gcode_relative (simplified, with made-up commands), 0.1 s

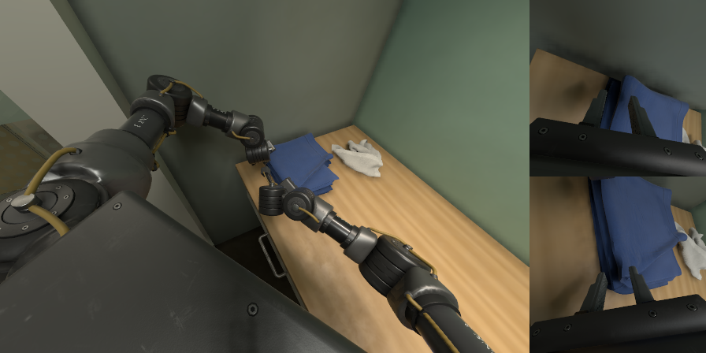R 508 191 927, 71 11 -70, 67 -43 61, 36. L 627 361 926, 63 29 -72, 74 -49 45, 36. Base. Head 32 52. Camera 114 40 1526, 53 32 -78, 52 -85 0

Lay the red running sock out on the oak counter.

T1 G91 G1 X-5.4 Y-2.4 Z3.4 A0.1 B0.2 C0.0 S35.9
T2 G91 G1 X-3.7 Y-1.3 Z3.2 A0.6 B1.1 C-0.2 S35.6
